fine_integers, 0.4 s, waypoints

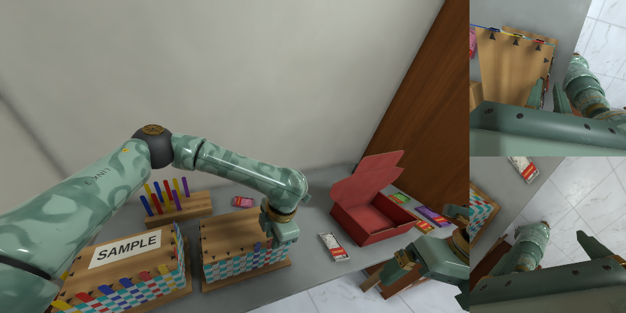R 357 -282 1038, 0 0 -100, 0 -100 0, 110. L 411 -4 966, 0 0 -100, -85 -53 0, 22. Base. Camera 146 26 1408, 80 25 -55, 30 -95 0
35691,-28168,103762,-31416,-13,49,11000,41091,-362,96612,-27491,15173,-6,2215,0,0,0

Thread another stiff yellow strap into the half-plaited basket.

35692,-28158,103762,-31418,-11,47,11000,42329,3120,101237,-27492,15171,8,2216,-2,1,1
